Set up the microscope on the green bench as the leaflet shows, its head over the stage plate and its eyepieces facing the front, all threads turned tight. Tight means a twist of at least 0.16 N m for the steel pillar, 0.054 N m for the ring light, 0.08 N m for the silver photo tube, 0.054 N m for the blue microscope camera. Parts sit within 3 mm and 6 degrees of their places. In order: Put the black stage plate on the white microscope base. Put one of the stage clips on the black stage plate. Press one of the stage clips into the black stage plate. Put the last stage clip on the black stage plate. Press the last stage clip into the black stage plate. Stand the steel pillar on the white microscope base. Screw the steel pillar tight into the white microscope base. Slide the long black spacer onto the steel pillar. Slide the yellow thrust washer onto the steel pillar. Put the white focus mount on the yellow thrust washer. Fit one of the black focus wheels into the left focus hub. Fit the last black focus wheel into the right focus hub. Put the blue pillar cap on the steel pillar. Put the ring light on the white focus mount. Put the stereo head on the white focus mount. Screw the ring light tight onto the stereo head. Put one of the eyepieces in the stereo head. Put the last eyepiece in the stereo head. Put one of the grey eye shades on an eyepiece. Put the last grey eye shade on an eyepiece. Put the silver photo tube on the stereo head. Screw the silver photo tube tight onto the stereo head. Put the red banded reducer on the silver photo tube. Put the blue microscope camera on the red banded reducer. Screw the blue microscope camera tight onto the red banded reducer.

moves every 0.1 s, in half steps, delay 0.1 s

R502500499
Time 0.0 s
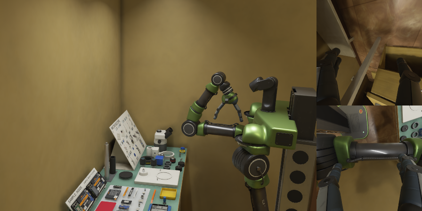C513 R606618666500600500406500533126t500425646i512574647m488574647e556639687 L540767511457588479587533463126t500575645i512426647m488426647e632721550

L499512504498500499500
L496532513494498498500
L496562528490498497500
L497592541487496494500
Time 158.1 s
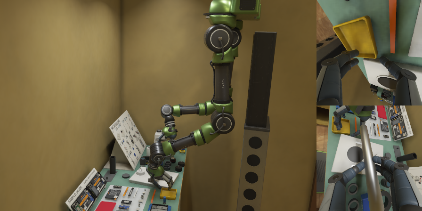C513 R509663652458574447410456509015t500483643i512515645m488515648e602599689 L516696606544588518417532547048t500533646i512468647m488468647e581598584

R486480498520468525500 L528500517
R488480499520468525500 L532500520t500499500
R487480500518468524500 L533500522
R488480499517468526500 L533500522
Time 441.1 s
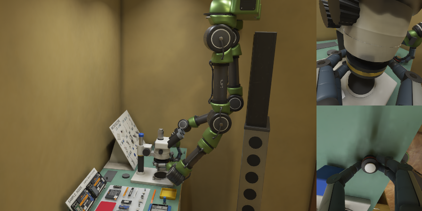C513 R530699698500600500598500521030t500477645i512524646m488524646e619598686 L513678641446516583583490556071t500546645i512447646m488468645e576599584

Ri500478493m500479493
Rt500524489i500478492
R502488501
R502468501t500524490
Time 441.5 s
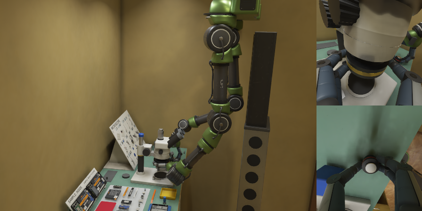C513 R530698698500600500598500521028t500478644i512524647m488524646e619598686 L513678641446516583583490556071t500546645i512447646m488468645e576599584

R498440493500496500500
R491412481499488502500
R483390464499476502500
R475374449499466502500
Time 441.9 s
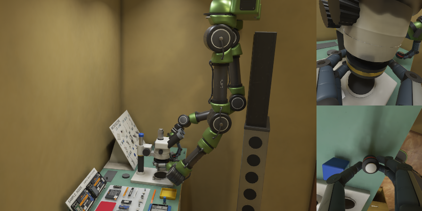C513 R529686696500600500596501527028t500478644i512524647m488524646e624597685 L513678641446516583583490556071t500546645i512447646m488468645e576599584

R472366438500460500500
R468364432500456500500
R468364430499454502500
R466366430499452502500
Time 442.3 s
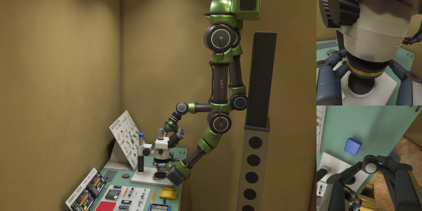C513 R523663685499600500587501549028t500478644i512524647m488524646e625597688 L513678641446516583583490556071t500546645i512447646m488468645e576599584

R467366428499452502500
R468368424499452502500
R469370420499452502500
R469372414500450500500
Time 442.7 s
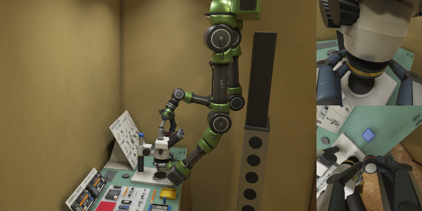C513 R517638671497600500567502574028t500478644i512524647m488524646e617598690 L513678641446516583583490556071t500546645i512447646m488468645e576599584

R470380404500450500500
R469392393500450500500
R471414385500454500500
R474440380501458498500
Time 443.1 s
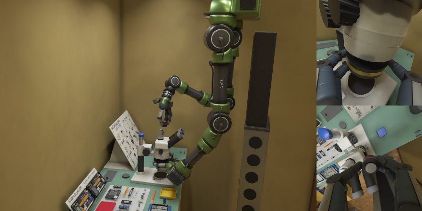C513 R512622656497600500547501588028t500478644i512524647m488524646e600599688 L513678641446516583583490556071t500546645i512447646m488468645e577599584

R480474398501466498500
R489508432
R497524468500490500500
R501522490
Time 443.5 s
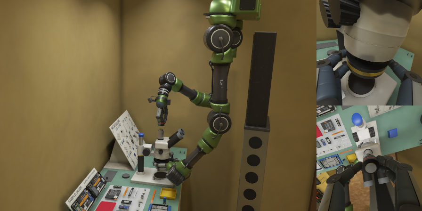C513 R509622642498600501532500595028t500478644i512524647m488524646e591598685 L513678641446516583583490555071t500546645i512448646m488468645e577599584

L502498501
hold
hold
hold
Rt500530485i500471488m500472489
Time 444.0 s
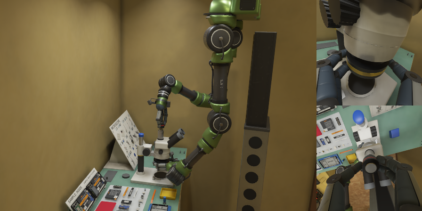C513 R509622642498600500532500595028t500478644i512524647m488524646e591598685 L513678641446516583583490555071t500546645i512448646m488468645e576599584

R504500499502500501500t500532484i500469487m500471488
R504502499504500501500i500469486
R505504497506500500500t500533483m500471488
hold
R503502497504500499500
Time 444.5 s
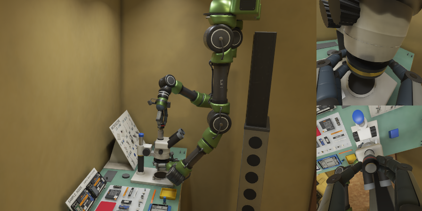C513 R509623641498600503532498595028t500479644i512523646m488524646e591598685 L513678641446516583583490555071t500546645i512448646m488468645e576599584

R502502499
R502504499
R502506501
R502510501
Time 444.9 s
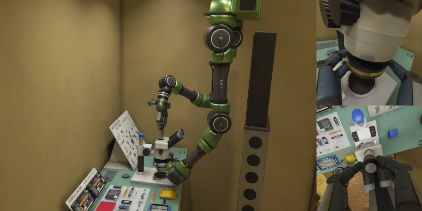C513 R509624641498600504532497595028t500479644i512523646m488524646e591598684 L513678641446516583583490555071t500546645i512448646m488468645e576599584

R502512501
R502512501
hold
hold
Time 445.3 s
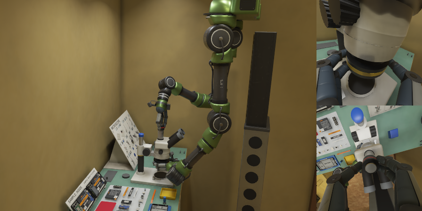C513 R509626641498600504532497595028t500479644i512523646m488524646e592598685 L513678641446516583583490555071t500546645i512448646m488468645e576599584

hold
hold
R502508501
R502516501
R502520501
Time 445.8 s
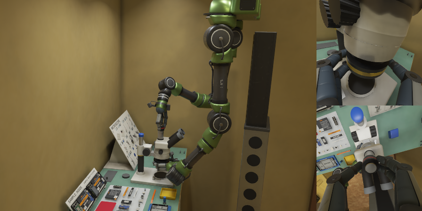C513 R509626641498600504532497595028t500479644i512523646m488524646e592598685 L513678641446516583583490555071t500546645i512448646m488468645e576599584

R504526501t500532484m500470488
R504528501
R502530501t500533482i500471488m500471489
hold
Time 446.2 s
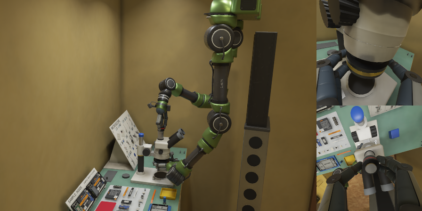C513 R509627641497600504532497595027t500479644i512524646m488524646e592598685 L513678641446516583583490555071t500546645i512447646m488468645e576599584

hold
hold
R503516503
R503506503
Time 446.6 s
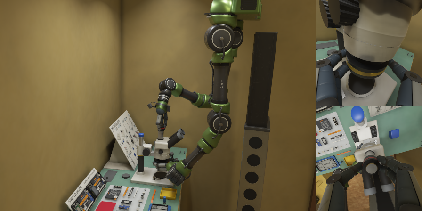C513 R509627641497600504532497595027t500480643i512525646m488525646e592598685 L513678641446516583583490555071t500546645i512447646m488468645e576599584

R503498503
R503494503
R503492503
R503494503499500502500
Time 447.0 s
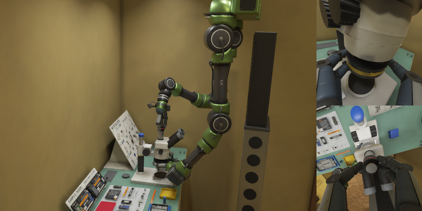C513 R509627641499600505532496595028t500480643i512524646m488525646e592599685 L513678641446516583583490555071t500546645i512448646m488468645e577599584

hold
hold
hold
Rt500517493i500484495m500484495
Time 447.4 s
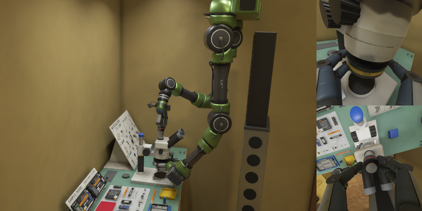C513 R509627641498600505532496595028t500479643i512525646m488525646e592599685 L513678641446516583583490555071t500546645i512448646m488468645e577599584

Rt500499500i500499500m500499500
Rt500499500i500501500m500501500
R502496499t500498500i500503500m500503500
Rt500498500i500504500m500504500
Rt500492500i500508500m500508500
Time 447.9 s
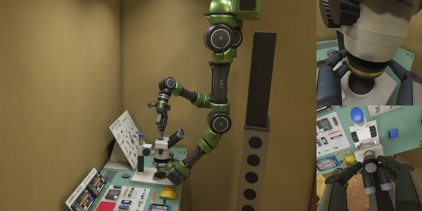C513 R509626641498600504532497595036t500475644i512528646m488528646e592598685 L513678641446516583583490555071t500546645i512448646m488468645e577599584

Rt500485501i500512500m500512500
Rm500510500
Ri500506500m500506500
Rt500496501
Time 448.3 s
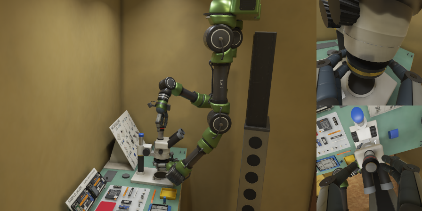C513 R509626641498600504532497595059t500462645i512538646m488538646e592598685 L513678641446516583583490555071t500546645i512448646m488468645e576599584

hold
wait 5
R502488501
R504470501
R490460514498500499500
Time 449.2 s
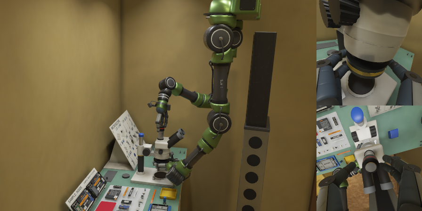C513 R509624641498600504532497595062t500460646i512538646m488539646e592598685 L513678641446516583583490555071t500546645i512448646m488468645e576599584

R467466534
R449496562496500499500
R444538586496498499500
R457576598494496498500
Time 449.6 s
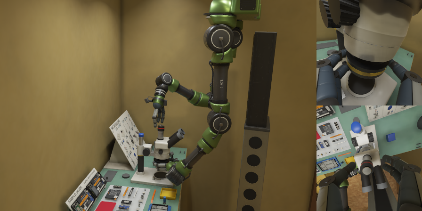C513 R502623649498600503532498595062t500460646i512538646m488539646e587598685 L513678641446516583583490555071t500546645i512448646m488468645e576599584

R477600600496492499500
R499612596496490499500
R515618592498490499500
R523624586498490499500
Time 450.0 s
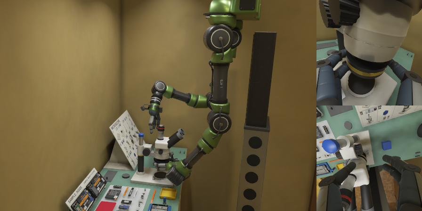C513 R500644668500600499527501596062t500460646i512539646m488539646e590598688 L513678641446516583583490555071t500546645i512448646m488468645e577599584

R528626581500488500500
R530628575500486500500
R533628572502486501500
R533624566502486501500
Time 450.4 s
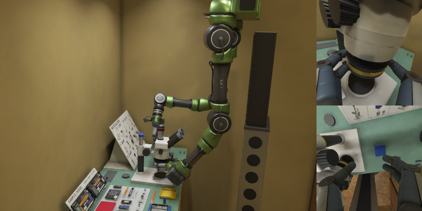C513 R504663679500600499520501598062t500460646i512539646m488539646e593599690 L513678641446516583583490555071t500546645i512448646m488468645e576599584

R531618557502488501500
R523602542502490501500
R516580525
R507552510
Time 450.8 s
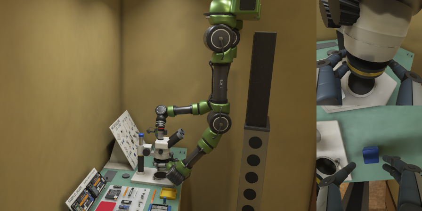C513 R508681687500600500514500599062t500460646i512539646m488539646e592598691 L513678641446516583583490555071t500546645i512448646m488468645e576599584

hold
R502508501
hold
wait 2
R502516499
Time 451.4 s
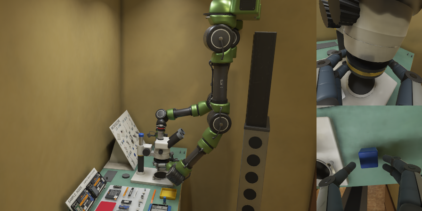C513 R509685688500600500514500599062t500460646i512539646m488539646e591598691 L513678641446516583583490555071t500546645i512448646m488468645e576599584

R502534499
R502548499
R500546500
R502530501
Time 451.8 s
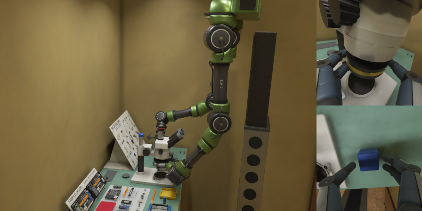C513 R509690688500600500514500599062t500460646i512539646m488539646e588598692 L513678641446516583583490555071t500546645i512448646m488468645e576599584

hold
R502502501
hold
hold
hold
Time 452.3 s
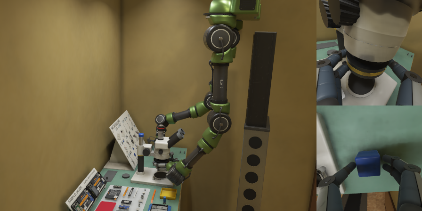C513 R509693688500600500514500599062t500460646i512539646m488539646e587598692 L513678641446516583583490555071t500546645i512448646m488468645e576599584

Rt500505500i500495500m500495500
hold
Rt500505500i500495500m500495500
Rt500505500i500495500m500495500
Rt500505500i500495500m500495500
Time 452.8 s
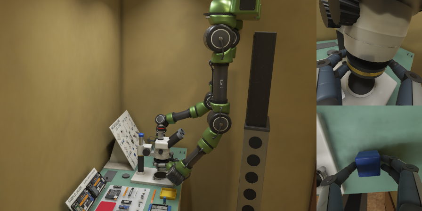C513 R509693688500600500514500599051t500465646i512533647m488533647e587598692 L513678641446516583583490555071t500546645i512448646m488468645e577599584

Rt500502500i500495500m500495500
Rt500499500i500495500m500495500
Rt500505499i500497500m500498500
Rt500515496i500492498m500492498
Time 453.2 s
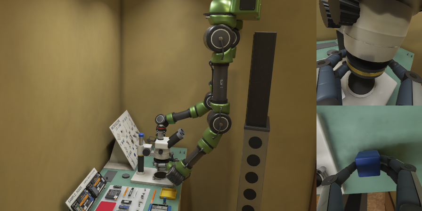C513 R509693688500600500514500599047t500465646i512530647m488530647e587598692 L513678641446516583583490555071t500546645i512448646m488468645e576599584

Rt500523493i500487496m500487496
Rt500524493i500484496m500484496
Ri500482496m500483496
R502488499t500521494i500482495
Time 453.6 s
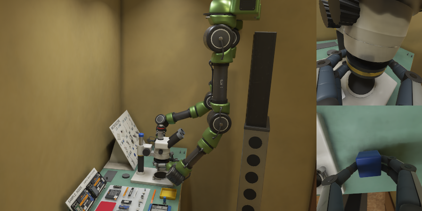C513 R509693688500600500514500599044t500469645i512530647m488530646e587598692 L513678641446516583583490555071t500546645i512448646m488468645e577599584

R502470499m500482495
R502440494
R500410487
R498384477502498501500
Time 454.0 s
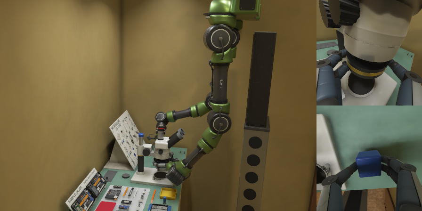C513 R509685687500600500514500599044t500469645i512530647m488530646e591598691 L513678641446516583583490555071t500546645i512448646m488468645e577599584

R497366468501498502500
R499358460503496503500
R500354456501496502500
R501354452501496502500
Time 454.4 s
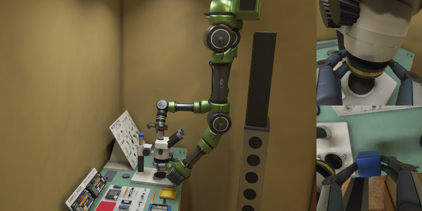C513 R508662681498600502512499599044t500469645i512530646m488530646e597599690 L513678641446516583583490555071t500546645i512448646m488468645e576599584

R502356449501498502500
R506358443501498502500
R507360442501498502500
R508362436499498502500
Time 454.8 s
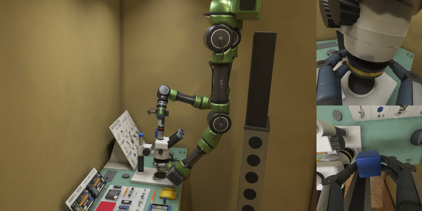C513 R508638672496600503511498599044t500469645i512530646m488530646e597599689 L513678641446516583583490555071t500546645i512448646m488468645e576599584

R509364432498498501500
R508370421
R507380410496500501500
R507402398496500499500
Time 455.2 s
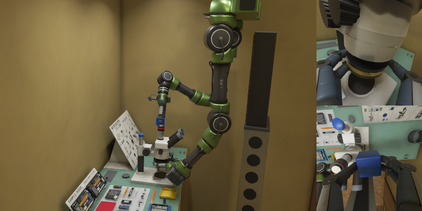C513 R509616659495600502510499600044t500469645i512530646m488530646e590598687 L513678641446516583583490555071t500546645i512448646m488468645e576599584

R505432391497498497500
R505470406497498495500
R501506438497498495500
R502522471
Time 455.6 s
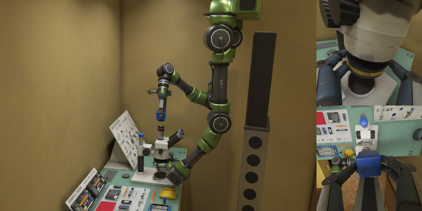C513 R509609643498600500509500600044t500469645i512530646m488530646e583597683 L513678641446516583583490555071t500546645i512448646m488468645e577599584

R502520492
hold
hold
hold
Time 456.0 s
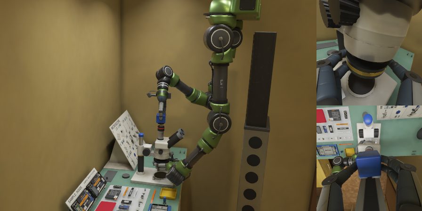C513 R509611642498600500509500600044t500469645i512530646m488530646e584597683 L513678641446516583583490555071t500546645i512448646m488468645e576599584

R502500499502500501500
R504502499504502501500
R505504497506502500500
R504504499
R504504499
